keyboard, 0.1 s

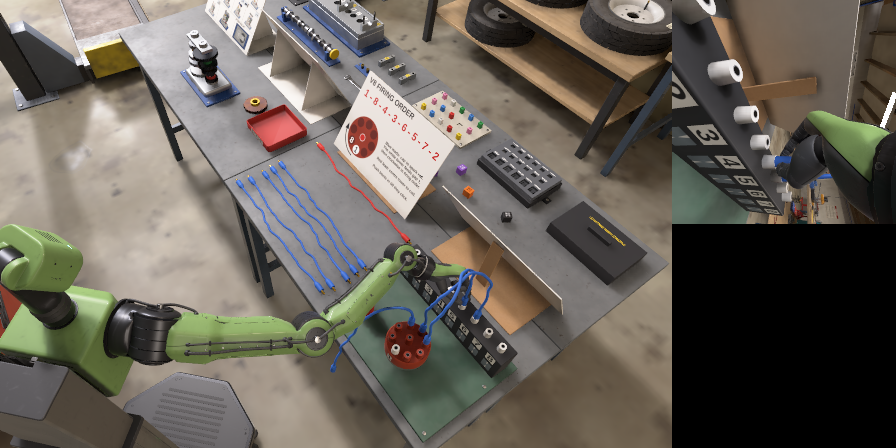R 332 1149 582, 43 69 -58, 86 -12 50, 0, tips 14 41 122, 15 65 126, 6 45 63, -10 43 56. Base. Camera 2113, 0 81 58, 100 0 0

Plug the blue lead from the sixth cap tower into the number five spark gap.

-
